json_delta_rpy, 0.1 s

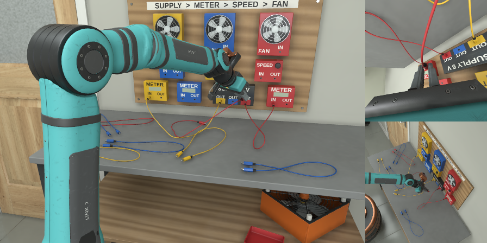R 846 -43 160, 71 -20 -68, 28 96 0, 12. Camera -182 -471 499, 76 53 -37, 57 -82 -2

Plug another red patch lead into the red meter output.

{"arm": {"position": {"x": 11.0, "y": -16.5, "z": 0.4}, "rotation": {"roll": 0.0, "pitch": -0.1, "yaw": 3.3}, "grip": 0.00}}
